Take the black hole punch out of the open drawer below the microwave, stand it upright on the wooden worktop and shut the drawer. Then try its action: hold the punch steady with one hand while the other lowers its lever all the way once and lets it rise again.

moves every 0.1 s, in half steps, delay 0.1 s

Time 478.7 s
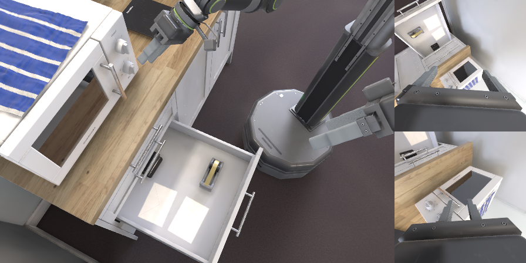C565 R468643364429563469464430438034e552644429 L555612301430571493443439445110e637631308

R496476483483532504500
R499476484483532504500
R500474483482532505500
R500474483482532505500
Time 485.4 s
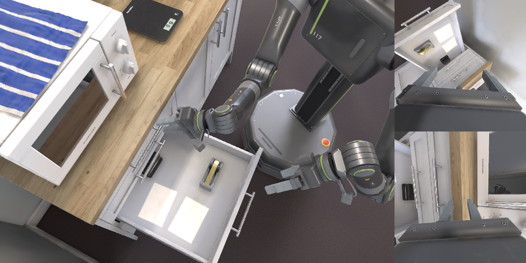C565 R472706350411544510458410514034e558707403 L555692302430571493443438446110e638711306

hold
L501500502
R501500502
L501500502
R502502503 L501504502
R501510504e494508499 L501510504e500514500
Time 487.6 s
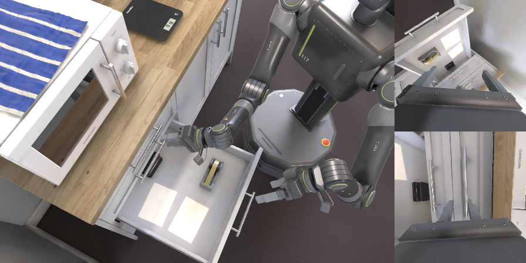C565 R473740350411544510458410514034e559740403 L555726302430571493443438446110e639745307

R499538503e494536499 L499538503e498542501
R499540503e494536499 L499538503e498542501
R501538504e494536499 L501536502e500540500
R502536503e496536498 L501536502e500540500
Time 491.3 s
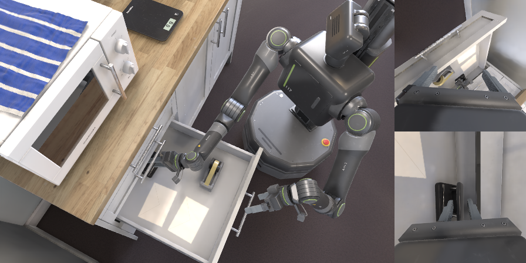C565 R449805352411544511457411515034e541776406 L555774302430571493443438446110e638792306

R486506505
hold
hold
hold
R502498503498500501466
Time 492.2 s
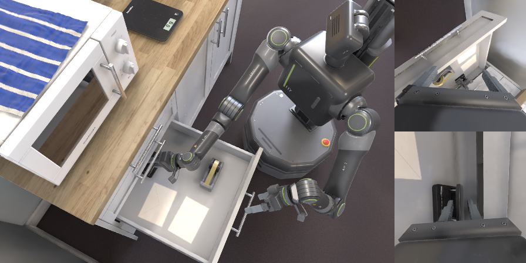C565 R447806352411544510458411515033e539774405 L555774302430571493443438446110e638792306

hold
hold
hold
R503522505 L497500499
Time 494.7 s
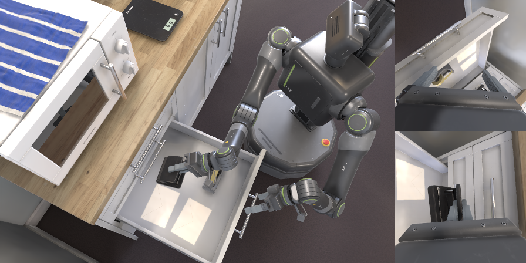C565 R478753328409541491458410512009e553765392 L555774302430571493443438446110e638792307

R519394506497486507500
R517396510500486507500
R516396513500484507500
R516394516500484507500
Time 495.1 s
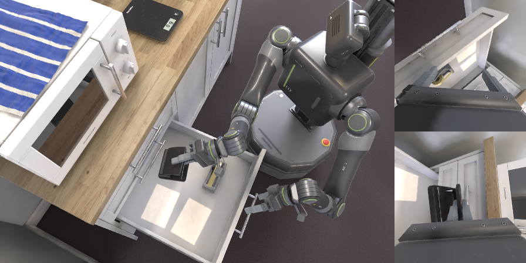C565 R482730328409537481461408508009e551758391 L555774302430571493443438446110e638792307

R512394521498484508500
R508396526498484508500
R501400533498484508500
R493402539500482510500
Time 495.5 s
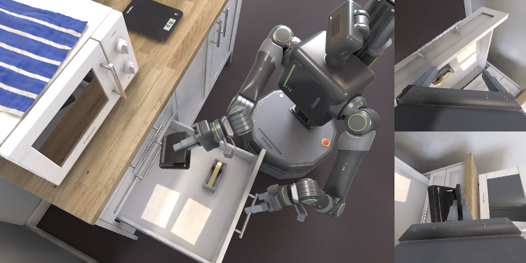C565 R485704333411531468466406503009e543745392 L555774302430571493443438446110e638792307

R476416550501482512500
R459432560501482512500
R443460569501482509500
R437484570501484504500
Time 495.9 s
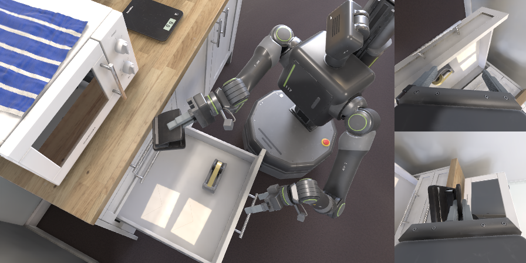C565 R478688344414525455473404498009e529740402 L555774302430571493443438446110e638792307

R444502560501488502500
R460508547500490500500
R479506526
hold
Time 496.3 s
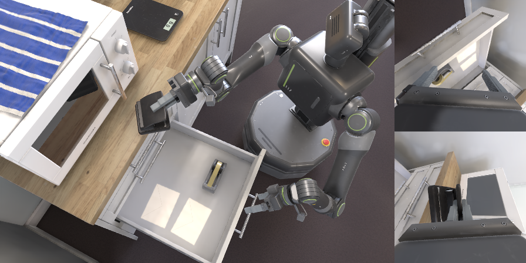C565 R467689356418525448474404495009e520742413 L555774302430571493443438446110e638792306

R501498502
hold
hold
hold
R490502507
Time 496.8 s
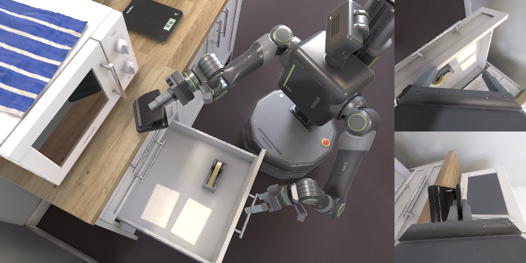C565 R467689356418525448474404495009e520742413 L555774302430571493443438446110e638792307

R479508512
R468514517
R463514521499500503500
R466514518
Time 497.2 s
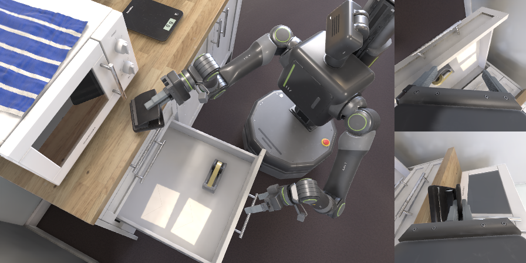C565 R461692358418525448474404495009e517744417 L555774302430571493443438446110e638792307

R476516514
R487512509
R495508506
hold
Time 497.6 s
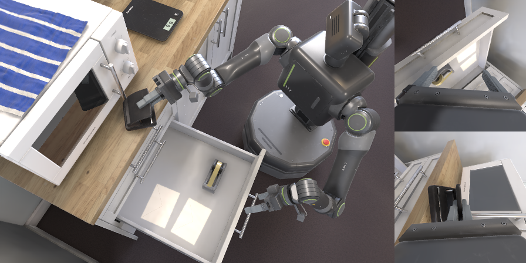C565 R456695360418524448475403495009e515746419 L555774302430571493443438446110e638792307

hold
R501500502500502500500
hold
R501500502500500500500
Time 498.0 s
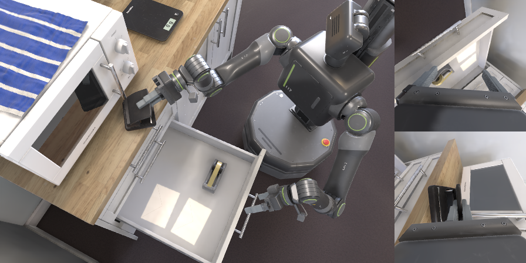C565 R456695360418524448475403495009e516746419 L555774302430571493443438446110e638792307

hold
R502500503499500498519
hold
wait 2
R501498502500500500500
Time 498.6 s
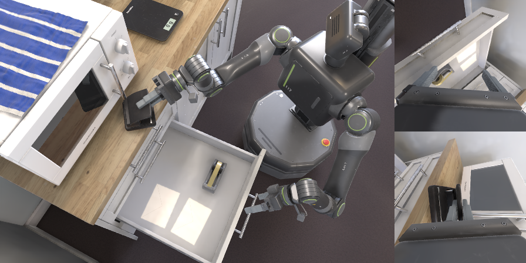C565 R456696360418524448475403494026e516746419 L555774302430571493443438446110e638792307

hold
hold
hold
R512494511 L506504508497508502460
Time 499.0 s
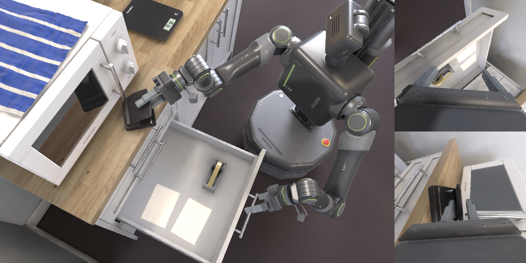C565 R456695360418524448475403494028e516746419 L555774302430571493443438446110e638792307

R524492517 L511512516494518502460
R533488523 L518518522491524501460
R540484526 L519520528489530502460
R543478531 L522524531489532502460
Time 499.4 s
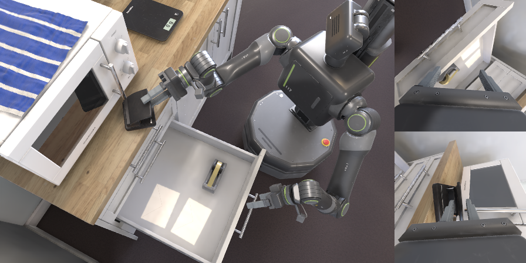C565 R462694364418524448475403494028e515747419 L558777305428570500437435458087e643794307

R542474529 L523524530489532502460
R536476524 L523524530489532502460
R528482520 L523524530489532502460
R516490513 L525524529488532501472
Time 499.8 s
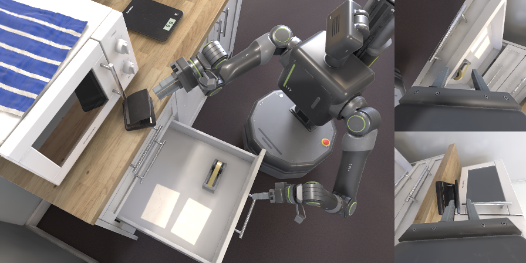C565 R471689369418524448475403494028e515744419 L563784313429569513430431483041e654797308

L526524531489532502500
L526524531489532502500
L526524531489532502500
L526524531489534502500
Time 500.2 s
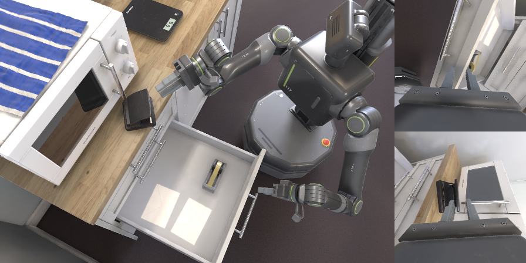C565 R471688370418524448475403494028e515744419 L569789319432569525430429506028e661799310

L528524530489534502500
L528524530489532502500
L526526531491532504500
L520524532491532504500
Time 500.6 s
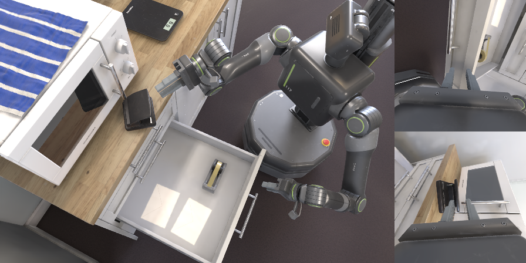C565 R471688370418524448475403494028e515744419 L575795325438570536436429529028e666802313

L510522532492528503500
L490514528494518502500
L474504523
L479498512
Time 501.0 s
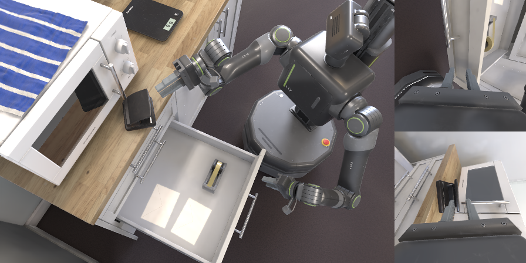C565 R471688370418524449475403494028e515744419 L573799331442570541443429541028e660807319

hold
hold
L501498502
R499498503500500500472 L499498503
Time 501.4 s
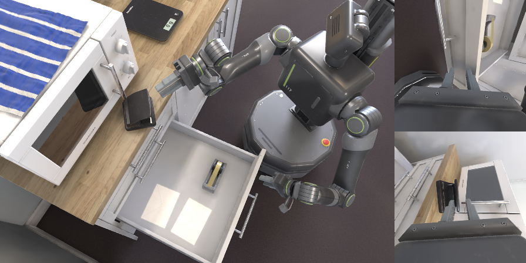C565 R471688370418524448475403494028e515744419 L572799332442571541442429541028e658807319

L489500505
L475500513
L455498523
L438498530500498500500
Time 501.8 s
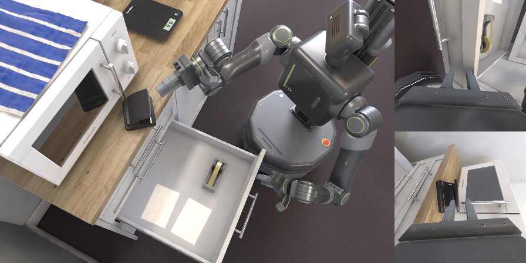C565 R471688370418525449475403494009e515744419 L567799334442571541442429541027e650810323

L416498541
R499500503 L409498544
R501500502 L407498545
R503498501497500499500 L410498545
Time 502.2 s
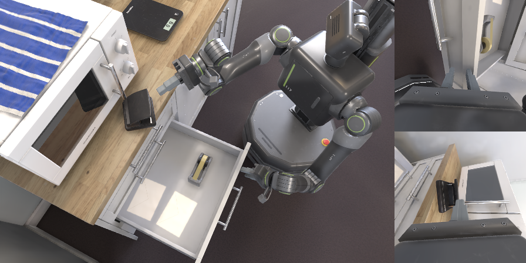C565 R471688370418525449475403494000e515744419 L548799343442571541442429540028e625813340

R505492504494504495500 L410496545
R506488505489508488500 L410496545
R507482503482512481500 L409496544
R505482504479514476500 L409498544
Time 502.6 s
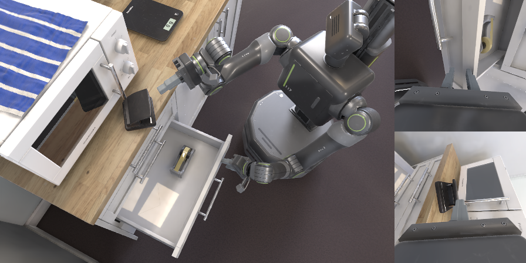C565 R472687370417527450468405501000e515742419 L530799351442571541442429540028e612810351

R502482503479516476500 L409498544
R497484502480516475500 L409498544
R494486499480516475500 L410498542
R493484500479518476500 L410498542
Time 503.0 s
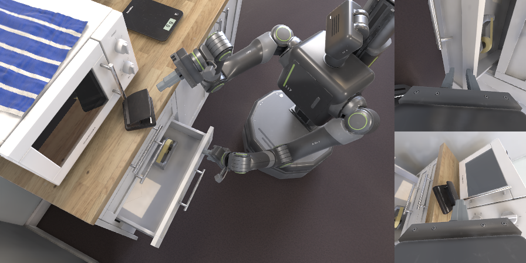C565 R471683371418536456451416523000e517732416 L507799362442571541442429540028e596800362

R490486500479518476500 L409498541
R490488500480516475500 L411498540
R489488498480516475500 L415498539
R491488497479518476500 L422498534
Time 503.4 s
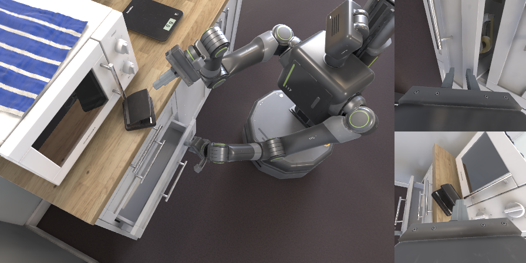C565 R468681370420545460440432543000e517723416 L487799372443571541442430541028e585787364

R492490496479518476500 L433498529
R491492494480518478500 L444496524
R491492494480518478500 L452496518
R491492494479518476500 L461496514
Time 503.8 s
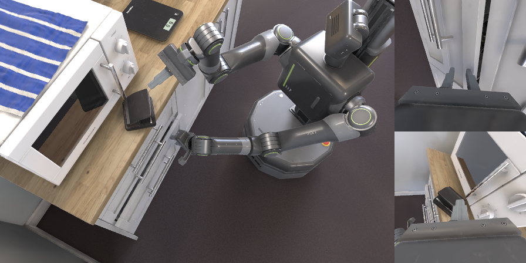C565 R465679369424554464437452561000e519716416 L473799378443571541442430541028e577774364

R491494494480518475500 L472496509
R494496495482516478500 L483496504
R498496497489510488500 L494496502
R499500498
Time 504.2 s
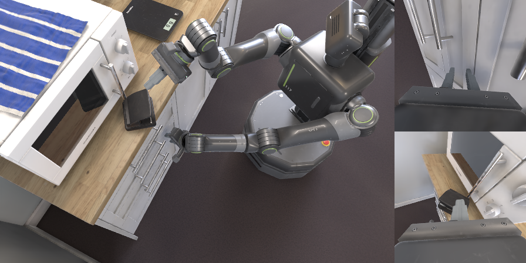C565 R464678368429561465439470573000e521709417 L470799380443571541442430541027e574767364

L494496499
hold
hold
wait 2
R502500499
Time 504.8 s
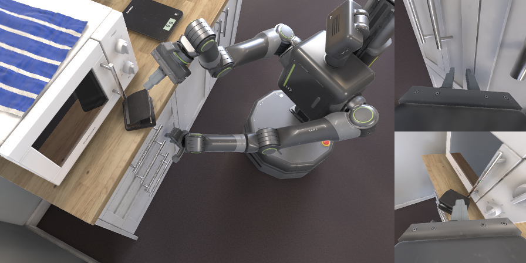C565 R464678368429561465439470573000e521709417 L470799380443571541442430541027e574766364

R501500497
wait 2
R501500502
hold
R500500500498502497500 L505494497501498502511
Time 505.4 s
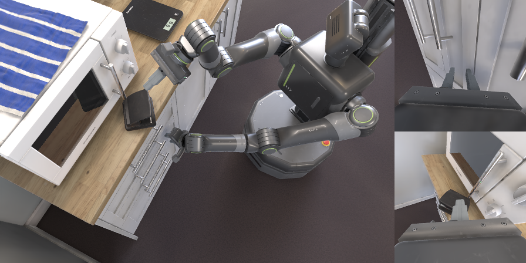C565 R463678368429561465439470573000e521709417 L470799380443571541442430541027e574766364

R497496499493506493500 L521488488
R499492498489510488500 L542474476502498503500
R502490499486512483500 L557456466505498507500
R501494494483514483500 L552434459505498511500
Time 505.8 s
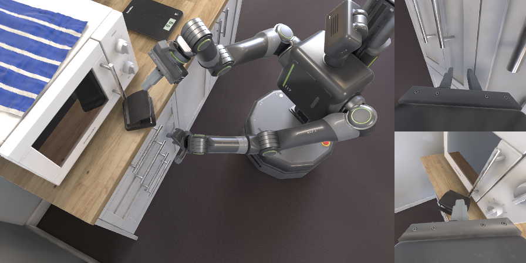C565 R462678368431563465441477577000e521706417 L474796378442570541442429540038e577774363

R497504492482516481500 L535414456510498518500
R494518495486514480500 L520402455514496520500
R494528495491510484500 L511398453515496521500
R495526496493506490500 L507396454513496523500
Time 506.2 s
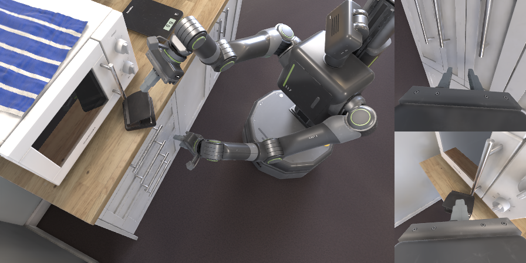C565 R461680366437569464448497585000e523702418 L482776367432558545452419532038e581780355

R501514497497504495500 L506396452513494523500
R503502501 L505396451513494523500
L506398449513494523500
L505398448513494525500
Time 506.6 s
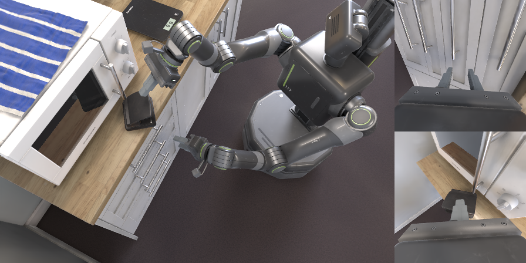C565 R460683365439571465450501587000e522703418 L483754356422541547465409522038e582775343

L505398448513494525500
L506398449513494523500
L509398450513494523500
L511398449513492523500
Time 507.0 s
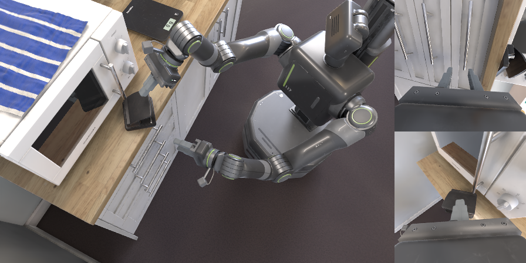C565 R460683365439571465450501587000e522703418 L483734346415524546479403513038e583769335

L513400448513492523500
L505410465512494521500
L491424494510494518500
L477450526506496513500
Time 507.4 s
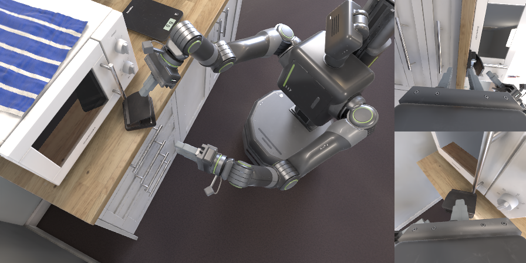C565 R460683365439571465450500587000e522703418 L485711335410504543497400502038e584759327

L468478552
L465496558
L473498553
L483500536
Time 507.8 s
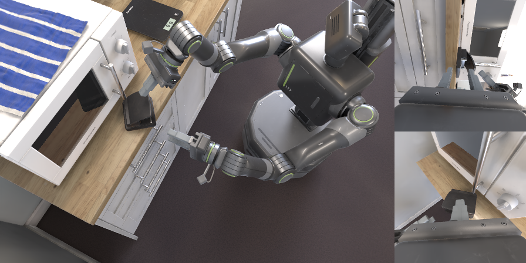C565 R460683365439571465450500587000e522703418 L478706344409499542501400500038e579757334

hold
L501498502
hold
hold
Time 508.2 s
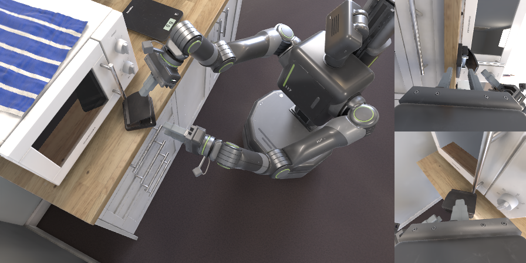C565 R460683365439571465450500587000e522703418 L476707349409499542500400500038e578757337

hold
hold
R506498501 L504498499
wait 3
R504504502 L493498505
R504510502 L487498509
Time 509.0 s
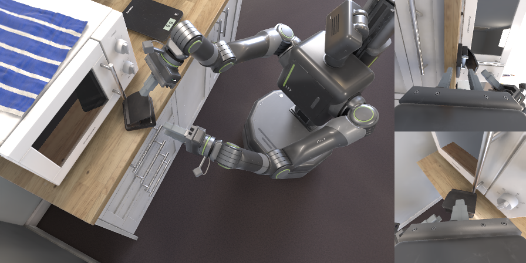C565 R460683365439571465450500587000e522703418 L476707349409499542500400500038e578757337

R501514502 L479498515
R503512501 L474498518
R504512502 L474496518
R504512502501498502500 L474498515500502500500
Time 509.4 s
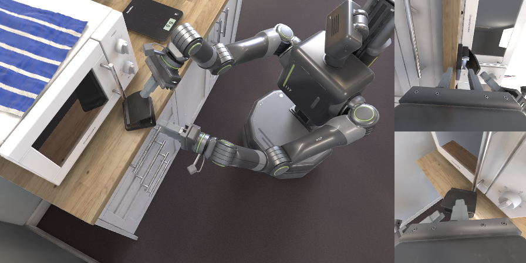C565 R460686365439571465450500587000e521706418 L471707351409499542500400500038e576753339

R503512501 L477498513
R503512501 L484498511
R503508501 L493498507
hold
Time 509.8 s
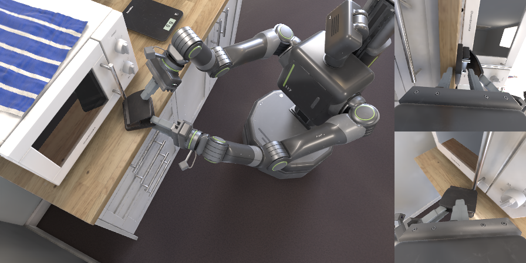C565 R460689366439571464450500586000e519710418 L465706354410500543500400500038e574748342

hold
hold
L504502499500500500462
L504506499
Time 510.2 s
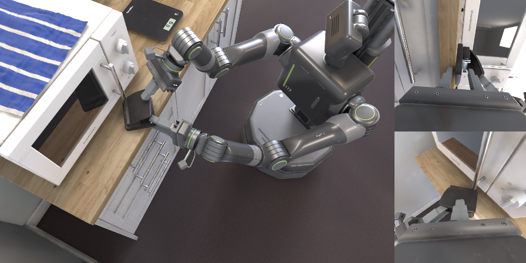C565 R460690366439571464449500586000e519711418 L465707354409500542500400500038e574748342

hold
L504500502
hold
hold
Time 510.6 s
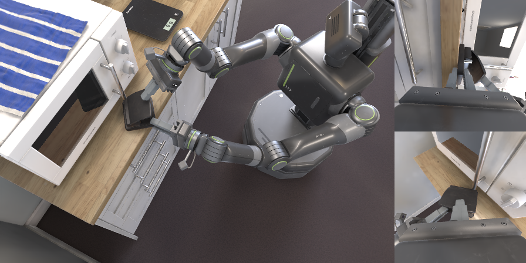C565 R460690366439571464449500586000e519711418 L465708354409500542500400500014e574749342

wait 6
R506504501
R506512501
R506522501
R507530500
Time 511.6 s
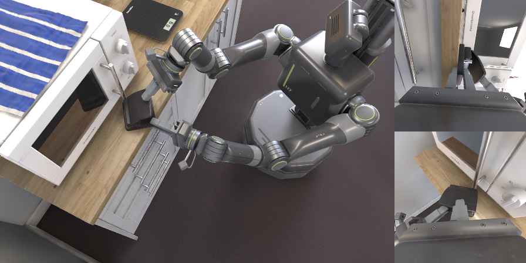C565 R461690366438570464450500586000e518714418 L465708354409500542500400500014e574749342

R507538500
R504544499
R502550499
R502554499
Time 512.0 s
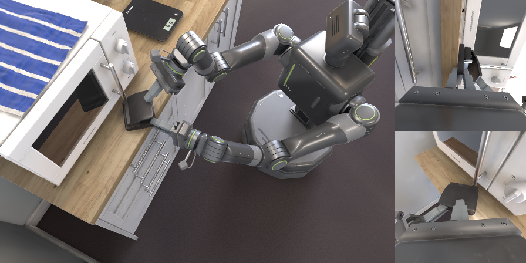C565 R462694366437568463449500586000e517720418 L465708354409500542500400500014e574749342

R499556498
R496554498
hold
L502498503
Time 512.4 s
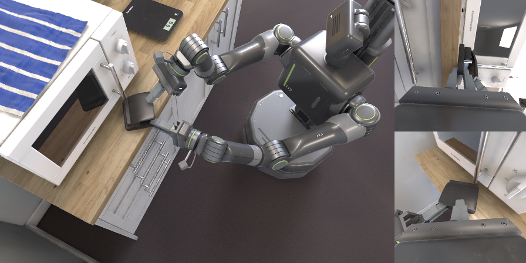C565 R463695367435566462450500586000e516723418 L465708354409499542501400500014e574749342

hold
hold
R492546496
R489540495
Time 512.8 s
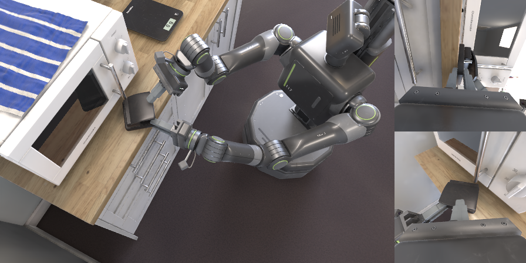C565 R464695367435566462449500586000e517723418 L465708354409499542501400500014e574749342

R489530495
R489520495
R489512495
R489506498 L504498502
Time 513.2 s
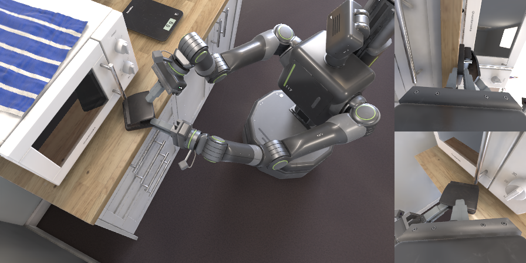C565 R463693366436568463449500586000e517720417 L465708354409500542500400500014e574749342

R489496498
R492488498
R497478499
R498472501
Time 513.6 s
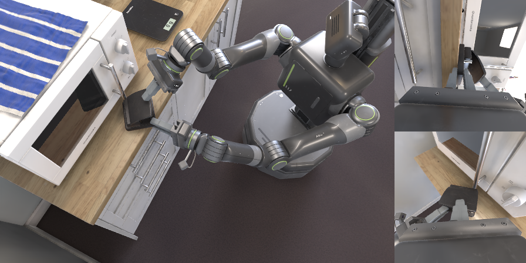C565 R461690365439570464450500586000e519711418 L465708354409500542500400500014e574749342

R504474502
hold
R503498501
hold
R504496502500500500538 L504498502500500500524
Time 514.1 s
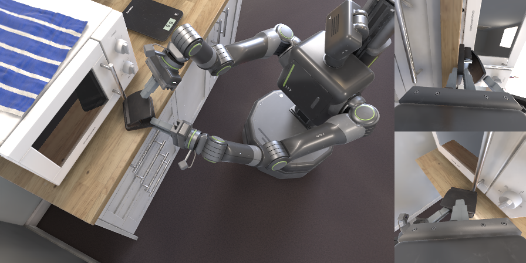C565 R460686366439571464450500586000e521707418 L465708354409500542500400500014e574749342

R512484506498500504500
R520470511494500509500
R527458515492500513500
R535448519491500516500
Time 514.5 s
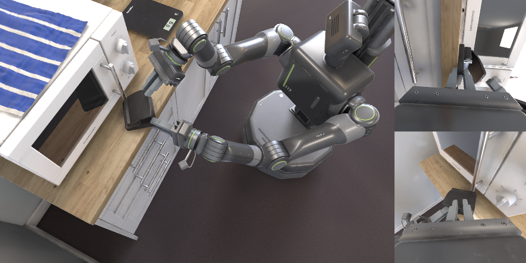C565 R464681368435566462449500586026e520708418 L465708355409500542500400500026e574749342

R536444521491500518500 L503498501
R535446519490500517500
R530456516490500514500
R523466513494500512500 L506500498
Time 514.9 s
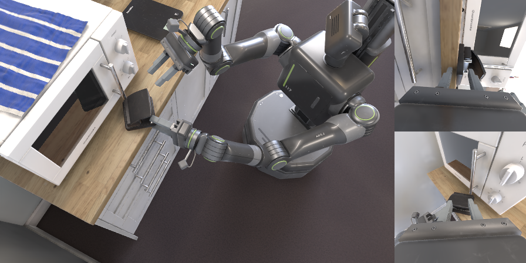C565 R471669372427554457449500586038e520708419 L465707355409500542500400500038e574749342

R515480507 L517500493
L531498486
L549498476
L559500466
